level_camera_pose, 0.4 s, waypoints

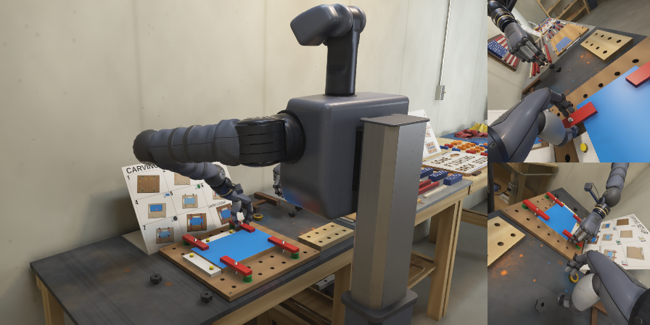R 166 532 1510, 0 100 0, -77 0 -64, 42, tips 15 18 124, 24 76 125, 7 76 125, -10 41 66, -21 40 59. L -6 592 1355, 1 100 1, -75 1 -67, 24, tips 15 -28 124, 24 -67 125, 6 -67 125, -10 -42 56, -22 -42 51. Base. Camera 628, 0 26 96, 100 0 0
R542633627500600500423500436042t500500500i500500500m500500500r500500500l500500500 L498648589501600501425501433024t500500500i500500500m500500500r500500500l500500500 B500500500

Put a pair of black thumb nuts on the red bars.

R548638633500600500423500436043l499500500 L495640585501600501435501424037t500508500i500493500m500493500r500501506l500502504
